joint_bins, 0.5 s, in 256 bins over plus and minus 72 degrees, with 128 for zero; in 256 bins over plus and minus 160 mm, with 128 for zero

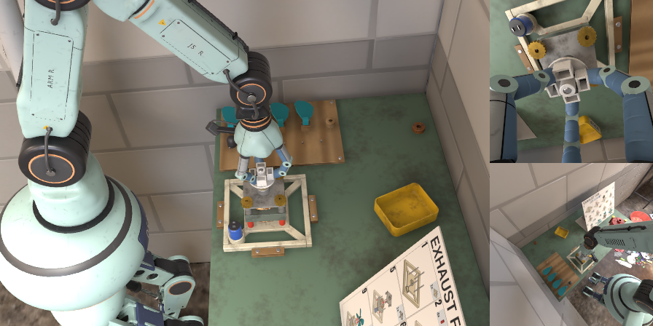R joints 10 8 128 2 37 -43, 343 -66 139, 1 0 -100, 86 52 0, 36, tips 0 -25 145, 22 14 145, -22 14 145. Torso joints 275. Base. Camera 215 -779 1035, 8 64 -77, 96 -25 -10

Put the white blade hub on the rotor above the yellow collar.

128 131 129 128 124 128 38 128 128 128 128 128 128 128 128 128 128 128 128 128
